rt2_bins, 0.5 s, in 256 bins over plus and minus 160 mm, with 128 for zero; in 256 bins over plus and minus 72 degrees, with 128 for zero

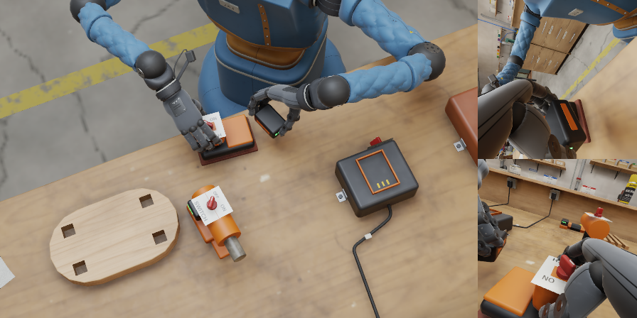R 626 101 80, -9 47 -88, 75 61 25, 56, tips 17 10 124, 27 84 125, 6 82 125, -16 80 121. L 550 234 103, 49 -24 -84, 43 90 0, 69, tips 17 -8 124, 28 -93 125, 6 -93 124, -16 -88 121. Camera 1310 563 1733, -35 -20 -91, -40 92 -5

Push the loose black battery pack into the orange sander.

0 128 128 128 128 128 128 146 128 128 128 128 128 128 128 128 128 128 128 128 141 88 132 128 127 93 111 128 128 128 128 128 128 128 128 128 128 128 128
